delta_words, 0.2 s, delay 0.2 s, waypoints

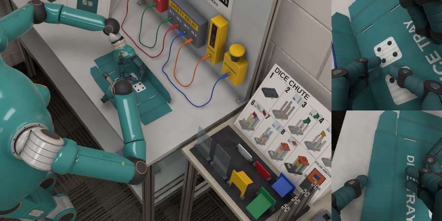R -177 1500 1172, -24 77 59, 71 -27 65, 56, tips 0 -37 146, 12 35 147, -12 36 147. L -85 1509 1242, 43 76 -49, -90 43 -12, 9, tips 0 10 142, 12 -16 146, -12 -16 147. Base. Camera 1527, 2 81 58, 100 -3 0

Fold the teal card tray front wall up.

R right 16 up 2 away 12 cw 1 close 10t500500500i500500500m500500500 L down 16 tipleft 1 open 17t500517507i500500500m500500500 B500500500
